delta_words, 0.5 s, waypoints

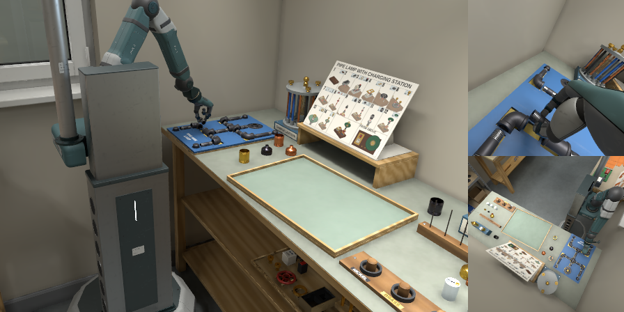R -123 674 1883, -11 98 19, 87 0 50, 7, tips 16 31 124, 16 61 125, 7 45 63. Base. Camera 743, 1 41 91, 100 -3 0

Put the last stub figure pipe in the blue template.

R right 2 down 35 near 4 tipaway 0 close 7t501513496i502488496m500500500 B500500500
